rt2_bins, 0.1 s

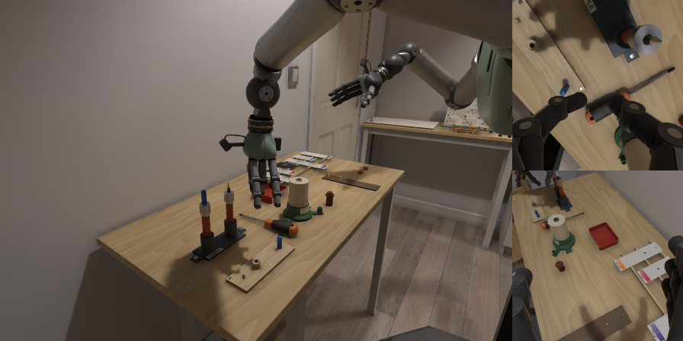R 485 -207 1116, 49 71 -51, 84 -54 4, 126, tips 0 -75 145, 23 74 147, 0 74 147, -23 74 147. L 580 308 950, 6 6 -100, 72 -69 0, 20, tips 0 20 144, 23 -89 139, 0 -18 146, -23 -91 138. Base. Camera 250 885 1238, 47 -82 -34, -87 -49 -1

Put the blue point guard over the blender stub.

0 128 128 128 128 128 128 0 128 128 128 128 128 128 128 128 128 128 128 128 118 128 122 146 113 128 212 128 128 128 128 127 126 128 128 128 128 126 127 128 128 128
